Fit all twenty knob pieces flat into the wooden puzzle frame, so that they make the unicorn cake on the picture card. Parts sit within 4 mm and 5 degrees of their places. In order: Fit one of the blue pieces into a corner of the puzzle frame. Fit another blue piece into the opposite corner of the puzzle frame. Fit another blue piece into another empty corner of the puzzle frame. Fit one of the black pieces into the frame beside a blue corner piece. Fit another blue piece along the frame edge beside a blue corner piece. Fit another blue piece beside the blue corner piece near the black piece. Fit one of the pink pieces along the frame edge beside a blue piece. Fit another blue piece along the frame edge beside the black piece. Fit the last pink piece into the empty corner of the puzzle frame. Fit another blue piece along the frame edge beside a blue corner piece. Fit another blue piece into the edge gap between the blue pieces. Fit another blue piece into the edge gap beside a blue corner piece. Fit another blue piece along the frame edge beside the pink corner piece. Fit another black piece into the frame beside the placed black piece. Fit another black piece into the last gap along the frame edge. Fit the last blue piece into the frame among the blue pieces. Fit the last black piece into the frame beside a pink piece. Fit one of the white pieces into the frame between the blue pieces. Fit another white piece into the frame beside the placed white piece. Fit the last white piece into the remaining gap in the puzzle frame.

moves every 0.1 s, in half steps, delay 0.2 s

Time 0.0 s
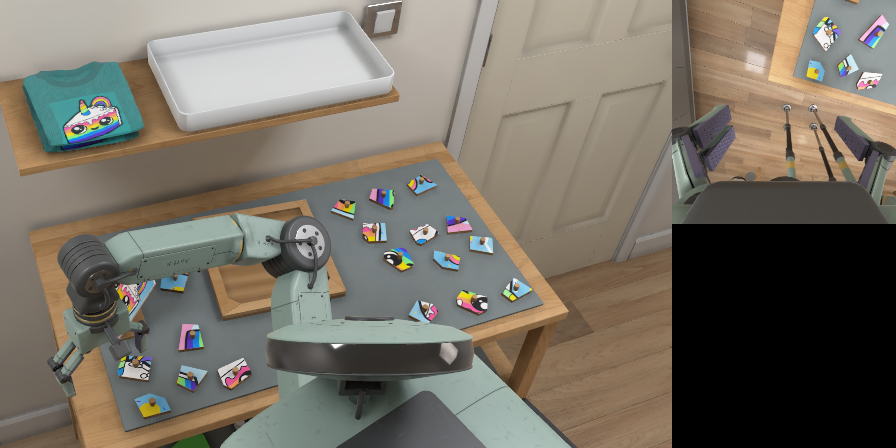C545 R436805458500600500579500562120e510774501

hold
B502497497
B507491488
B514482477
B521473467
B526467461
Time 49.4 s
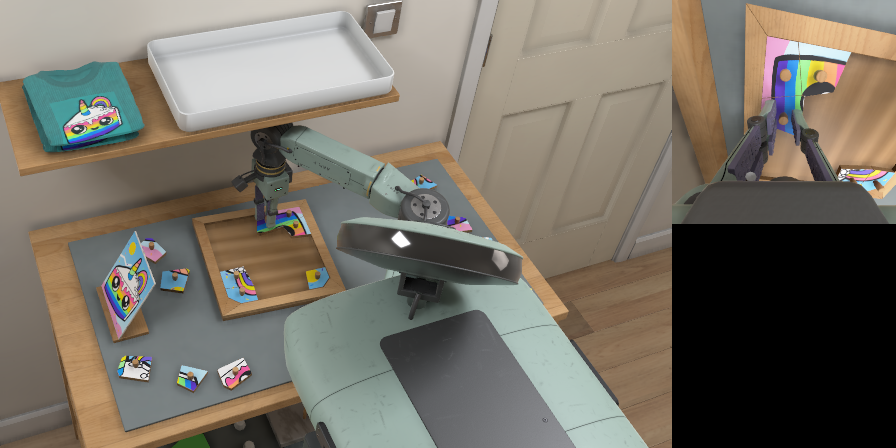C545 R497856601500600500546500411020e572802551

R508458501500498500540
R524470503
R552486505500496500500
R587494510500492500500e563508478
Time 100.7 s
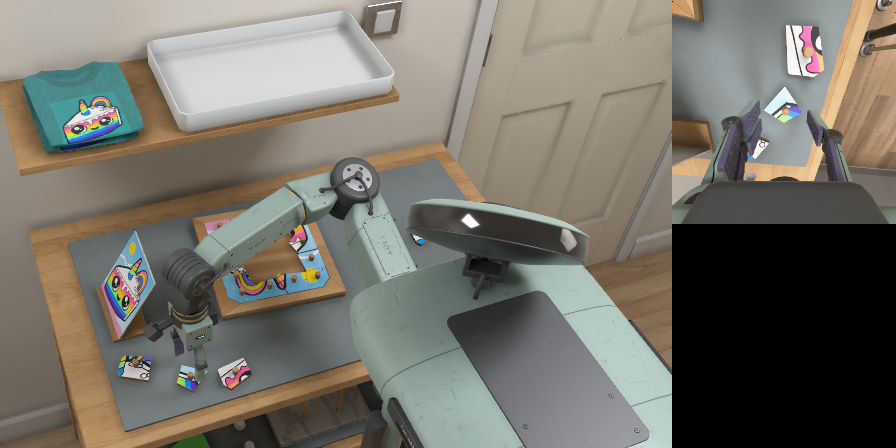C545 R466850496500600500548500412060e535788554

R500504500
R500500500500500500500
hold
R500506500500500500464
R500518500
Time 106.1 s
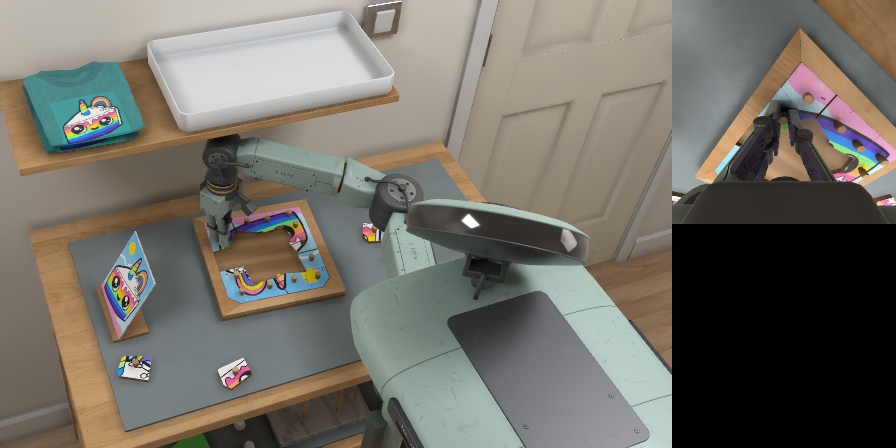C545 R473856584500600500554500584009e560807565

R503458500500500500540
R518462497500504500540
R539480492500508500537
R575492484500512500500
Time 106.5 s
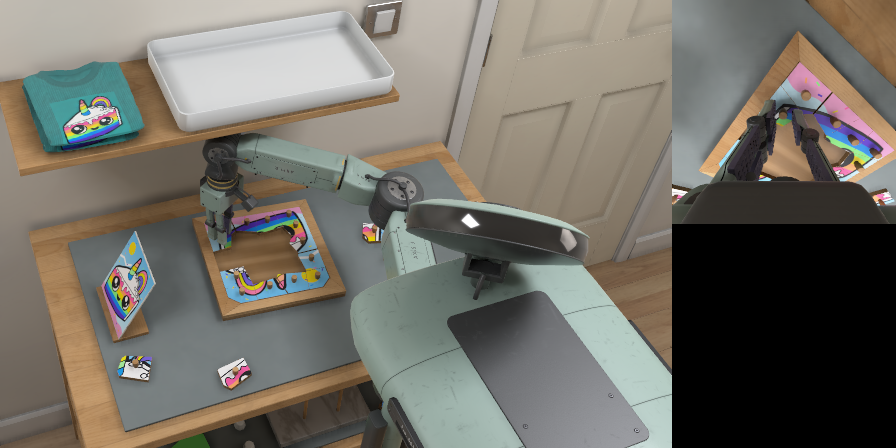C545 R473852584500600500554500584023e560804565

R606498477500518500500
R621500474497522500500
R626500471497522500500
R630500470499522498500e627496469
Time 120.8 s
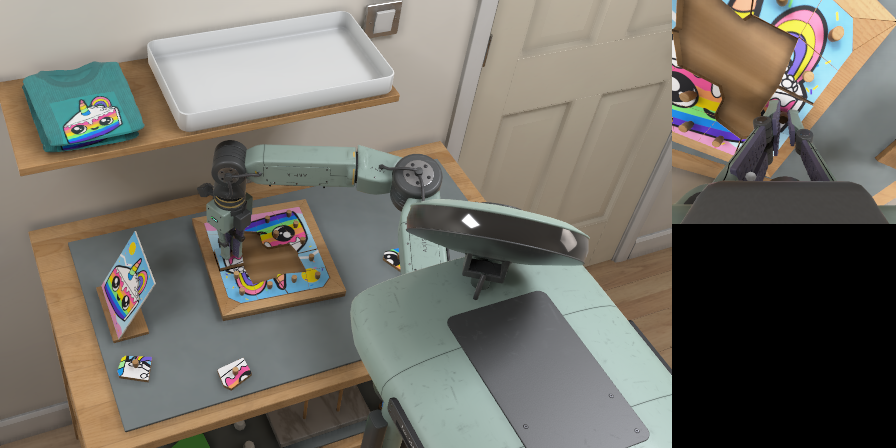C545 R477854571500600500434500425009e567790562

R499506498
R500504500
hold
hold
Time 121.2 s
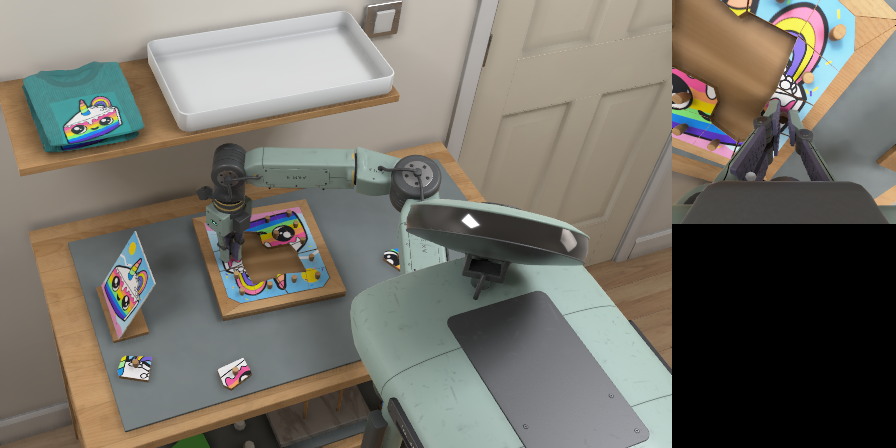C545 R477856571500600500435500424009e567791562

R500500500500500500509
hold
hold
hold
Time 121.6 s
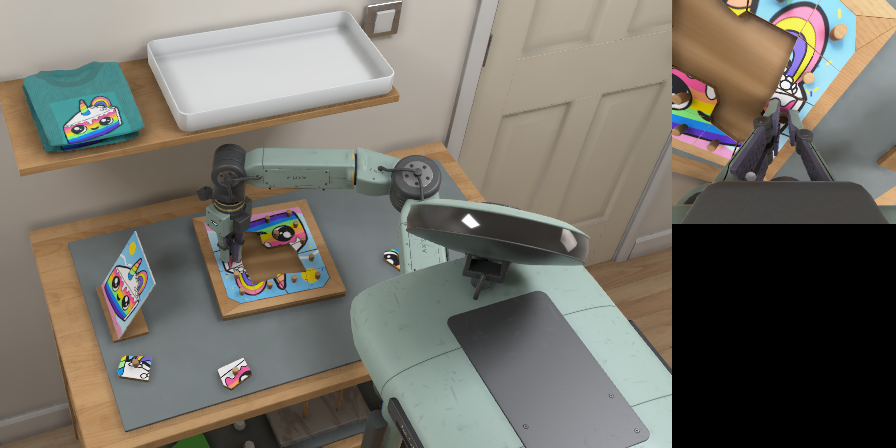C545 R477856571500600500434500424011e567791562

R500496500
R500478500
R503460500500500500540
R517466500500500500540
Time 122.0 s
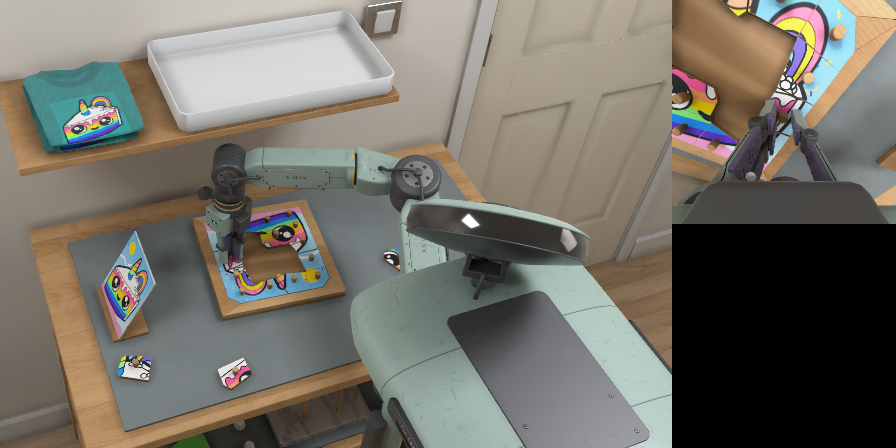C545 R477855571500600500434500424019e567791562

R536482499500500500540
R569494498
R599498494
R616498495
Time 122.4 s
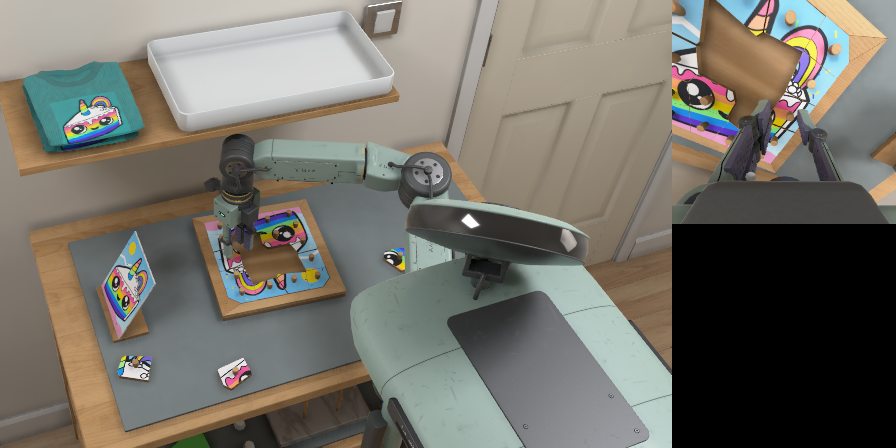C545 R483849571500600500434500424039e571788561

R620500494
R622502493
R622500493
R626500495
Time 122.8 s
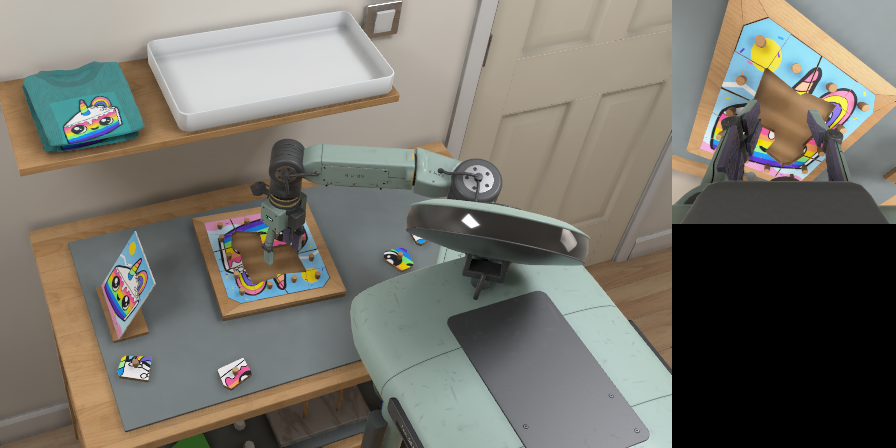C545 R508849570499600501434500425060e595786557

R626500495
R625502493e604518432
R625502493e599522426
R626500495e592522419
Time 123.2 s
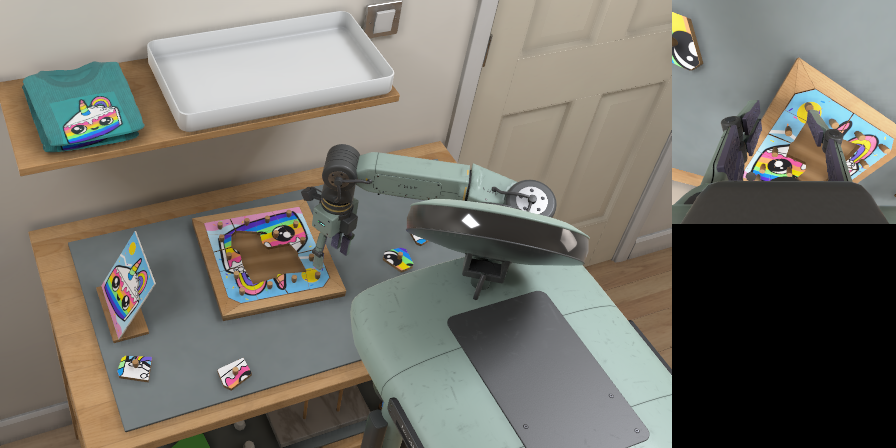C545 R534849569499600500434500425060e619787546

R624500496
R623500494
R625500493
R621500496
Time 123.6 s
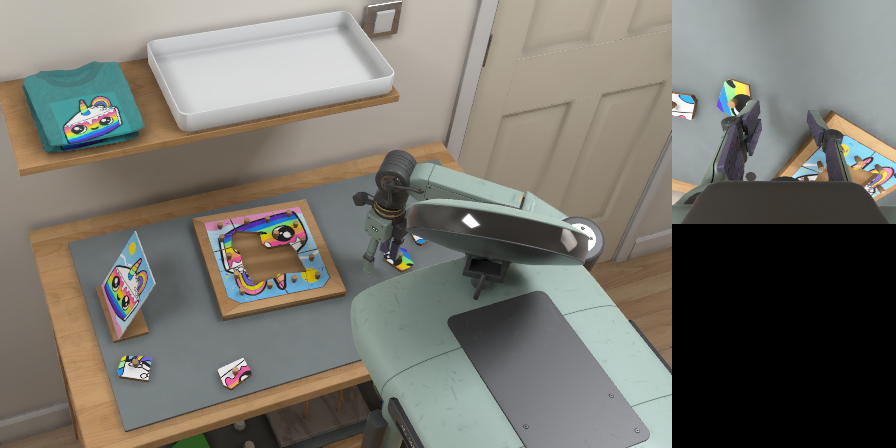C545 R561849567499600500434500424060e639792528

R623502494
R621500496
R621500496
R623500494
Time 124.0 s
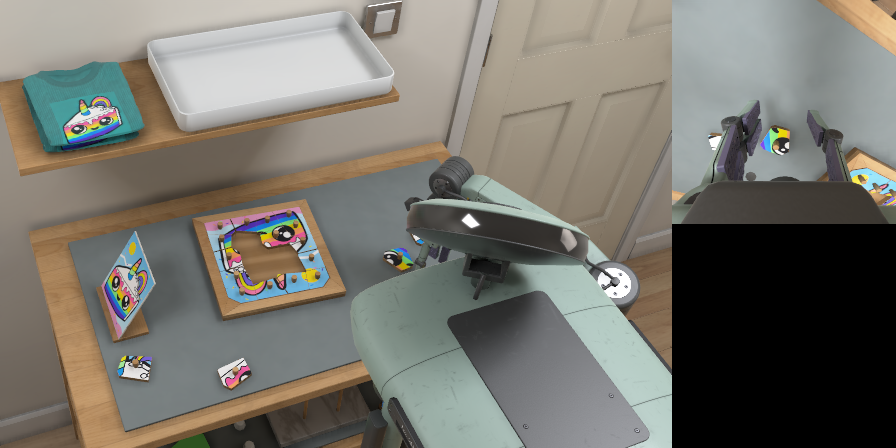C545 R588849566499600500434500424060e653797507

R626500495
R620500494
R614502496e504486439
R597504496e498476452
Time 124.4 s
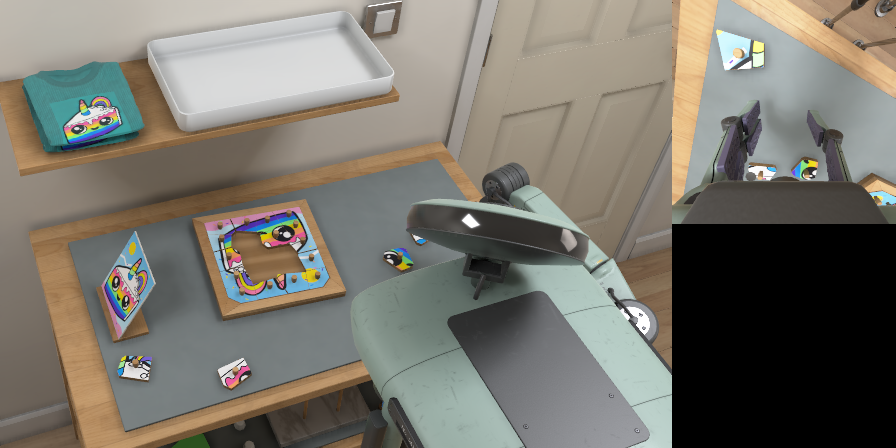C545 R614849565499600500434499424060e658802489

R573508496
R543516499
R517520500
R503514500
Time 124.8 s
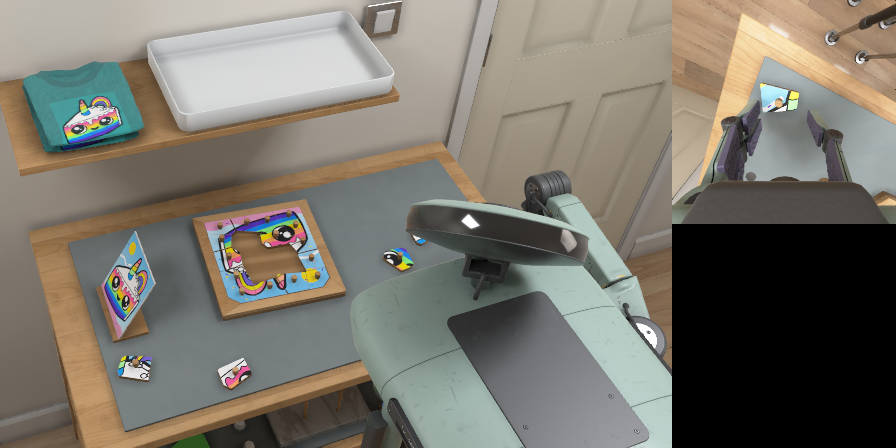C545 R633850564499600500434499425060e659801478

hold
hold
hold
R500514503500500500464
R500528503
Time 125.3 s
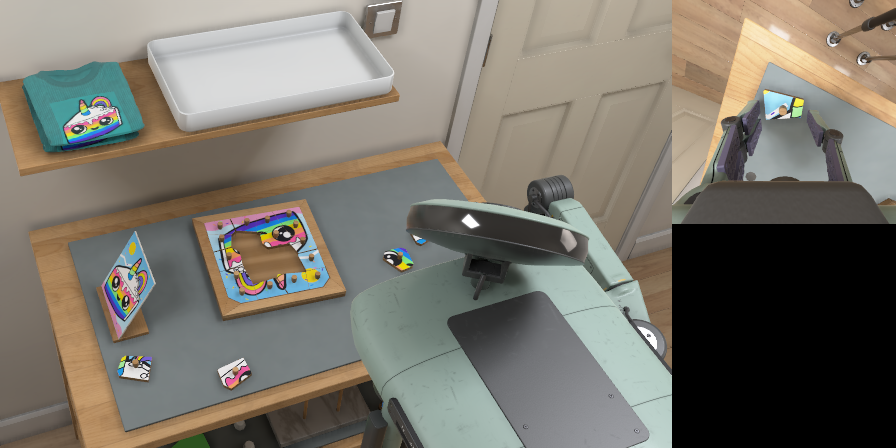C545 R634853564500600500434500424060e659802477

R500530500
R500522500500500500460
R500514500500500500461
hold
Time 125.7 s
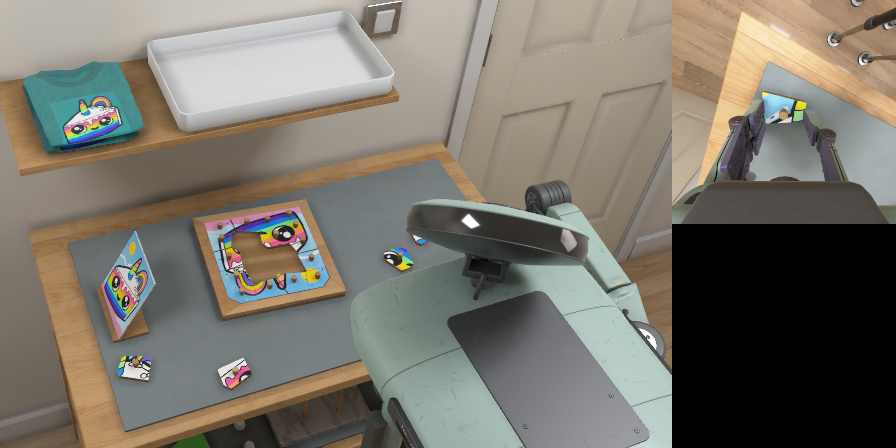C545 R634857564500600500434500424045e659805477

hold
hold
hold
R500496500
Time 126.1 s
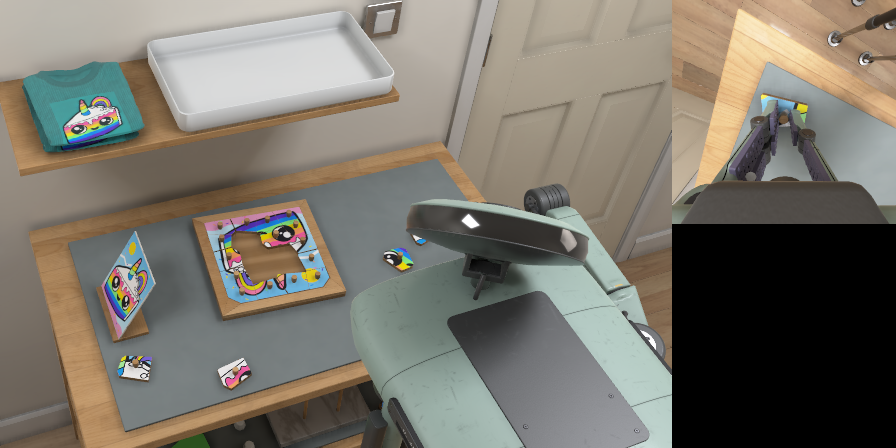C545 R634859564500600500434500424011e659805477

R500480500
R497464500500500500504
R477456499500502500500
R452456502500504500500
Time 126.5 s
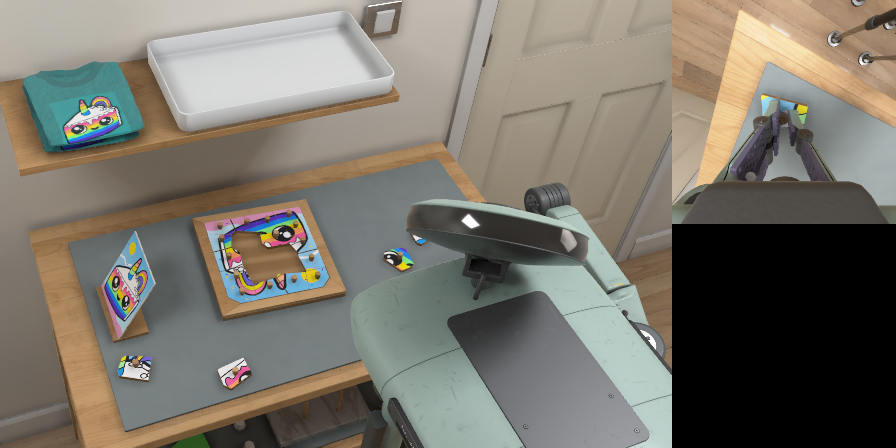C545 R634857564500600500434500424010e659805477

R417472504500508500500
R387490506500512500500
R377502506500512500500
R374500505498512501500
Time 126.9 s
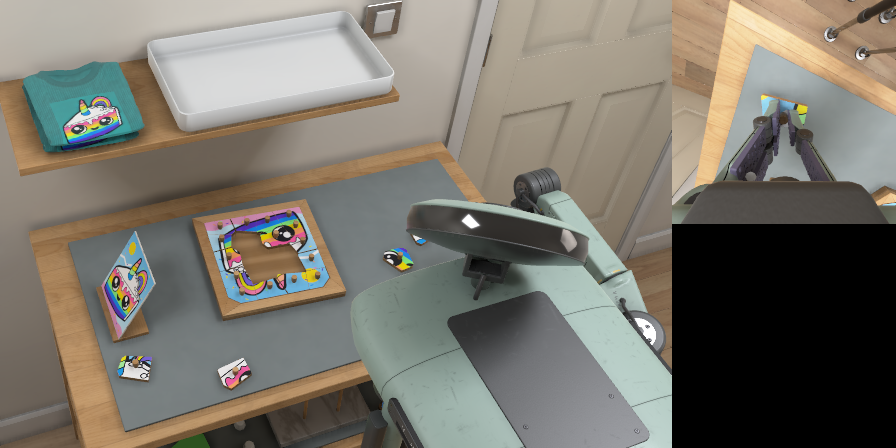C545 R624849564500600500432500427010e658799481

R373500506498512501500
R371500505501512502500
R371502505501514502500
R370500506501514502500
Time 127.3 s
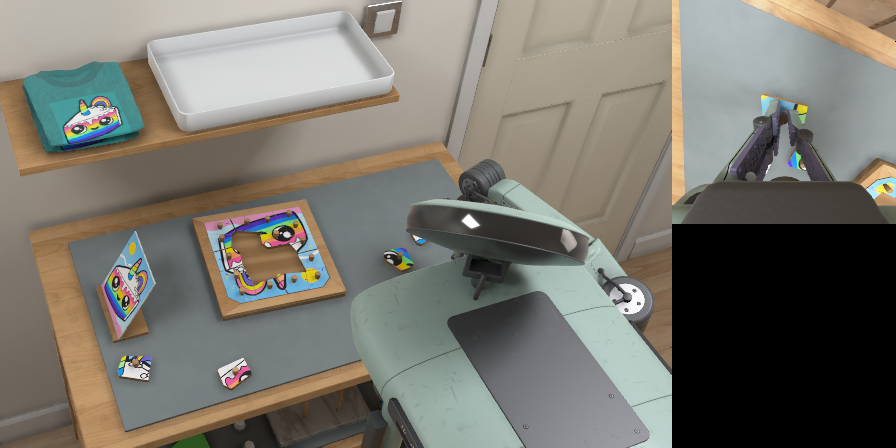C545 R597849565501600500426500433010e654793497

R373500506501512502500e446486601
R373500506500512503500e442510609
R375500507500512503500e430502603
R374500508501512502500e418494596
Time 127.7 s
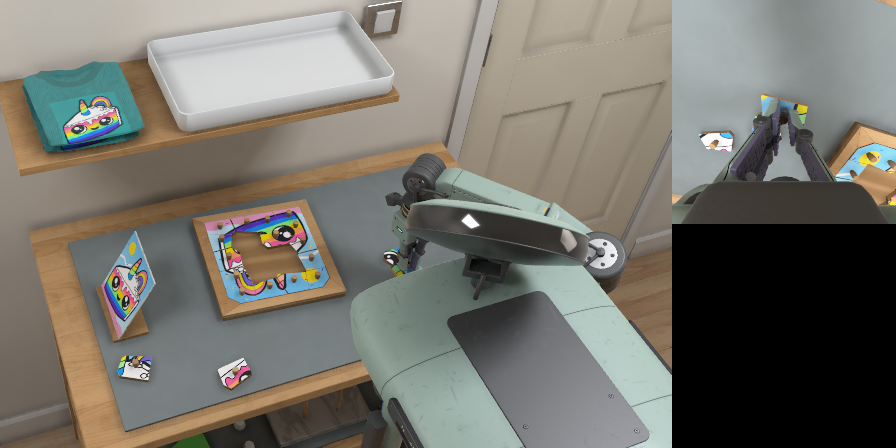C545 R569849566501600500419501441010e644787517

R370500506501514502500e411512599
R373500506501514502500e403514592
R377502506501512502500
R381500505501512502500
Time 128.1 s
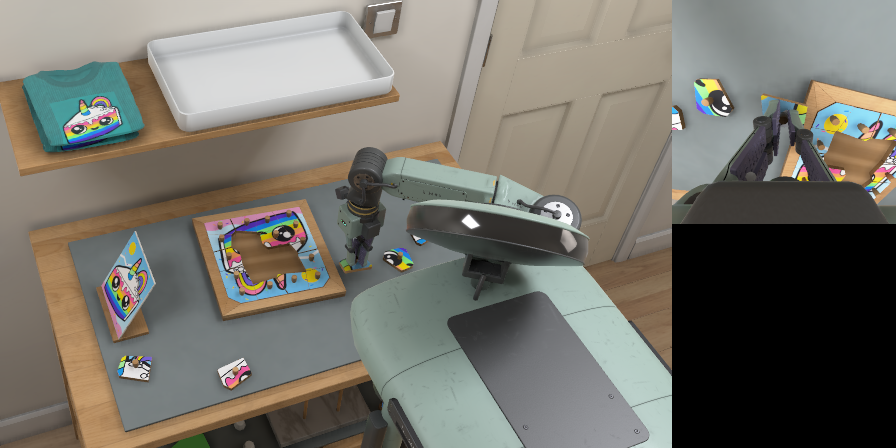C545 R541849568501600500414500449010e627788540

R396502505501510502500
R419506506501508502500
R455516505
R482520503
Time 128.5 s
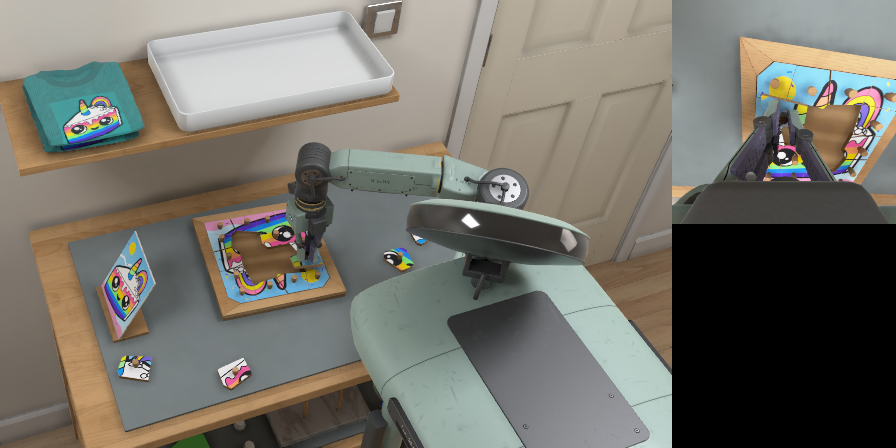C545 R516849569501600500410501457010e605787554

R498514501
R500504500
hold
hold
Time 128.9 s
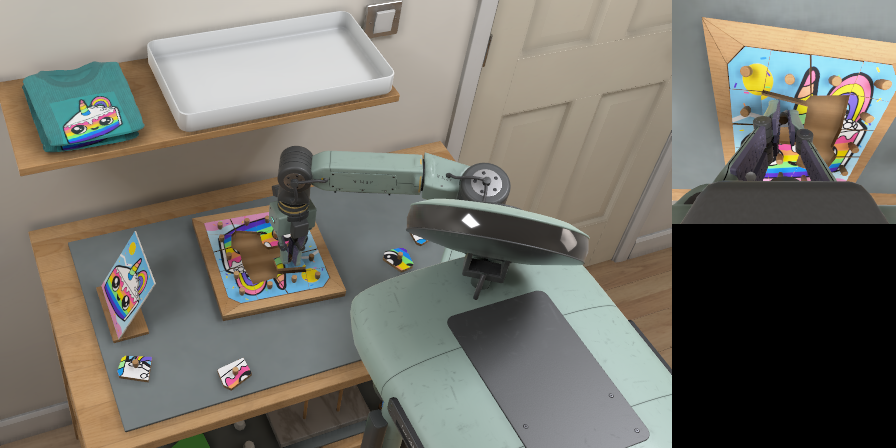C545 R510853569500600500409500458010e599788556

hold
R501504502
R500508500
R500510500
R500508500
R502508499
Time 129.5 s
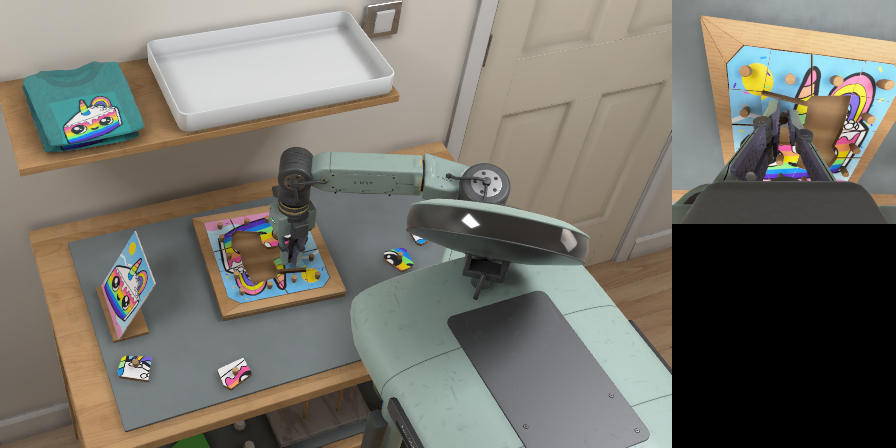C545 R510853569500600500409500458010e599788556

R503510498
R503508498
R502506499
hold
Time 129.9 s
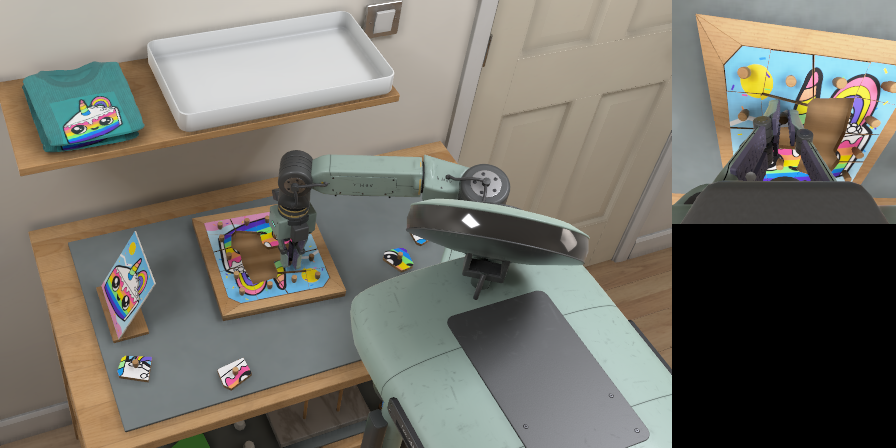C545 R510855569500600500409500458010e599789557

hold
R500500500500498500510
R500500500500498500509
hold
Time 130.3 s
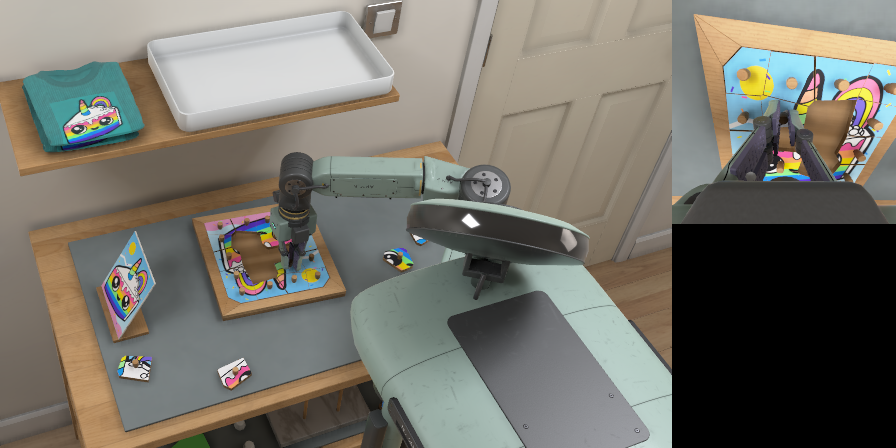C545 R510856569500600500409500458010e600789557

hold
hold
hold
hold
hold
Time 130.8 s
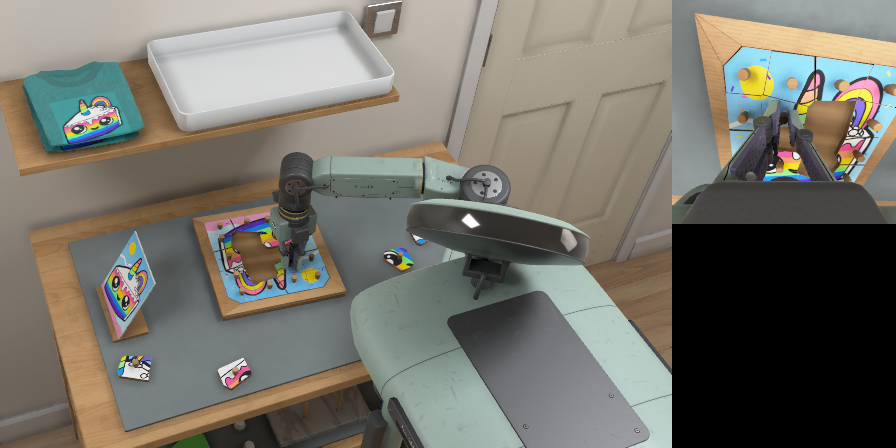C545 R510856569500600500410500457010e600789557

R500496500
R500478500
R503460500500500500540
R515464504500500500540
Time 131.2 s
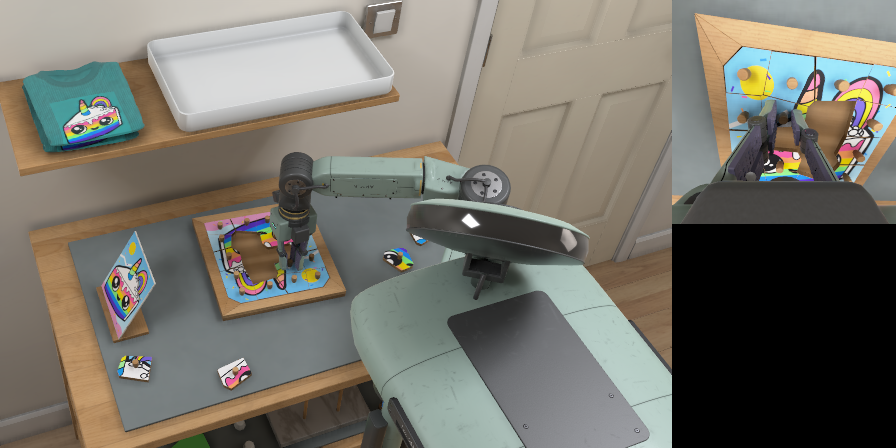C545 R510856569500600500410500457019e600789557

R535480508500500500540
R566494515499500498538
R595498521
R612498524
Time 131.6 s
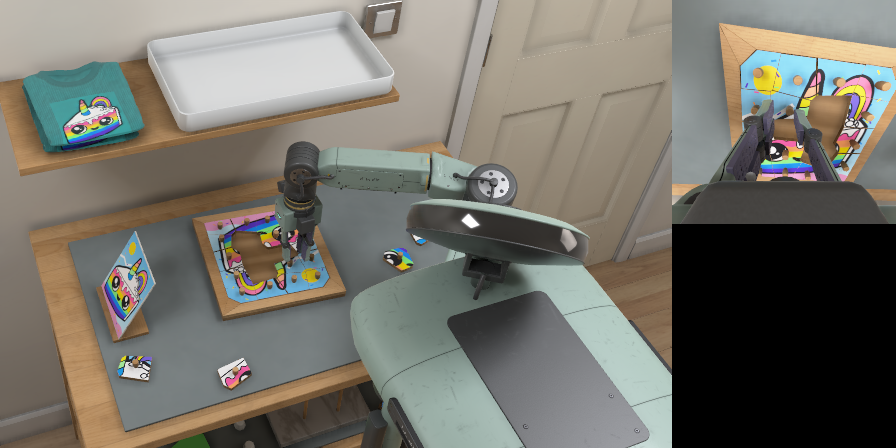C545 R514849570500600500410500457030e603786554

R615500525e594520446
R619500527
R619500527
R616500526
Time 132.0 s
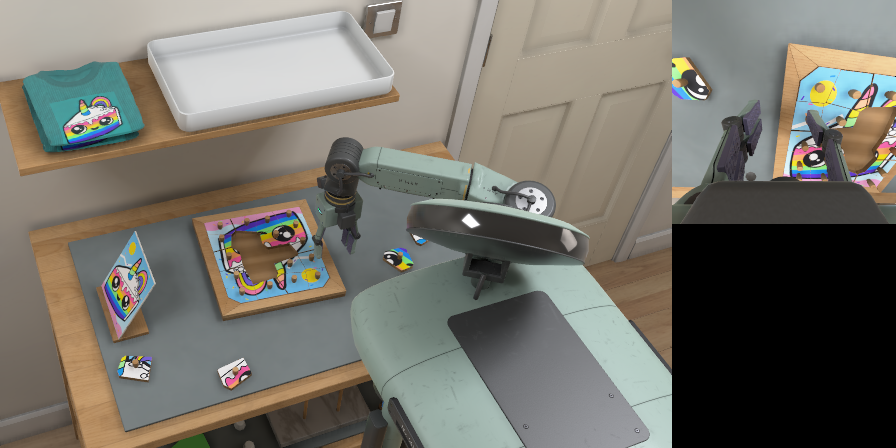C545 R536849575500600500409500457060e621789545

R608502525
R590506520
R569510515
R540516509
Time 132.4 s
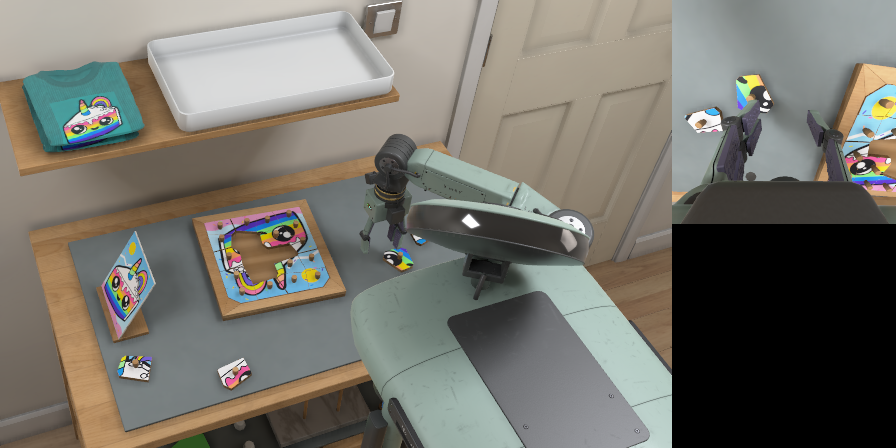C545 R561849580500600500410500457060e637793531

R515520504
R503514500
hold
hold
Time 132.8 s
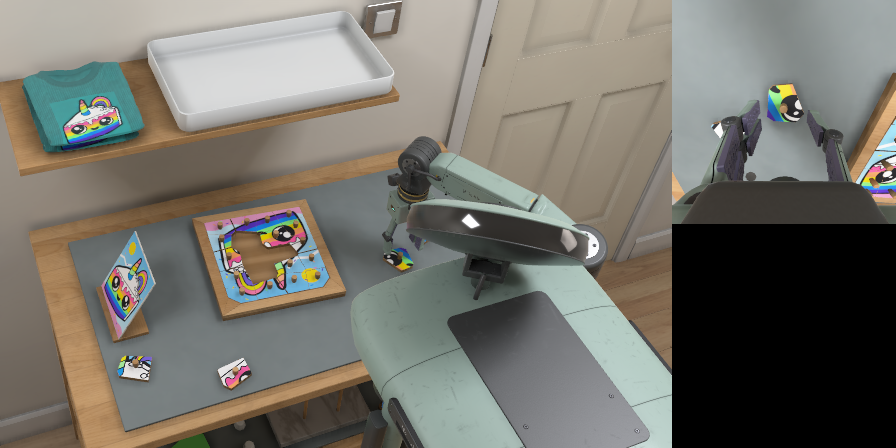C545 R571852582500600500410500457060e642795526

hold
R500514500500500500464
R499528498
R497530500
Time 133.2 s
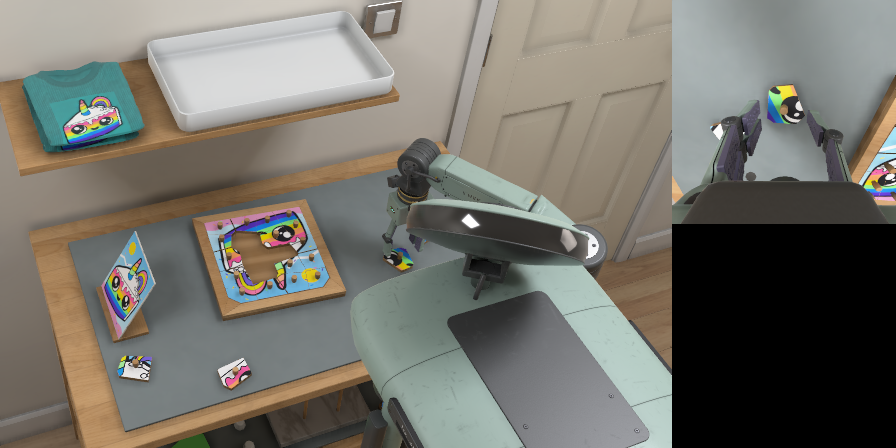C545 R571853582501600500410501457060e642795526

R497524500501500502460
R500514500501500502460
R503504500500500500465
hold
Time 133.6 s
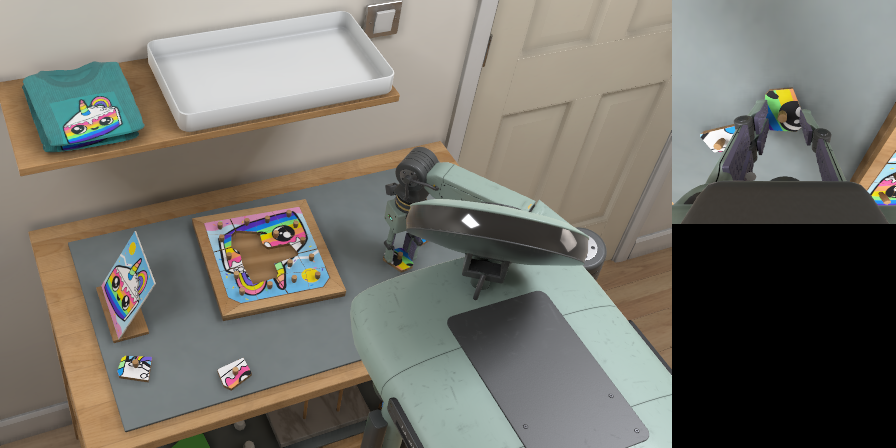C545 R571859582500600500409500457037e642798527

hold
hold
hold
hold
